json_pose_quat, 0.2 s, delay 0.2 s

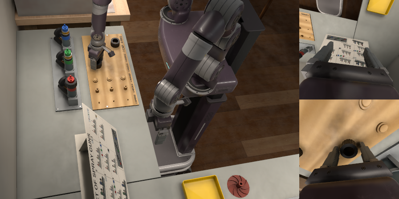R 402 -230 22, 0 0 -100, 57 82 0, 65. L 283 364 358, 0 1 -100, 0 100 1, 94. Base. Camera 563 840 1315, -25 -51 -82, -96 22 15
{"right": {"position": [0.402, -0.230, 0.022], "rotation": [0.002, 0.300, 0.954, 0.002], "gripper": 0.065}, "left": {"position": [0.283, 0.364, 0.358], "rotation": [0.000, 0.000, -1.000, -0.003], "gripper": 0.094}, "base": [0.000, 0.000, 0.000]}

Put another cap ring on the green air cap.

{"right": {"gripper": 0.044}, "left": {"rotation": [0.000, 0.000, -1.000, -0.002]}}
